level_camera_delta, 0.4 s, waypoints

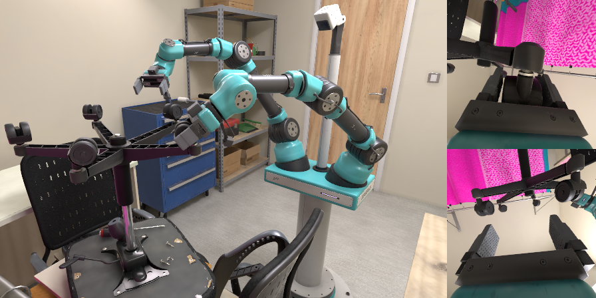R -286 136 1115, -16 45 -88, 98 -1 -19, 94. L -113 215 720, -79 59 -19, 23 0 -97, 63. Camera 1415, 0 32 95, 100 0 0

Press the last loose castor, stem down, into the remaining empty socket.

R500500500 L491502497502500496500
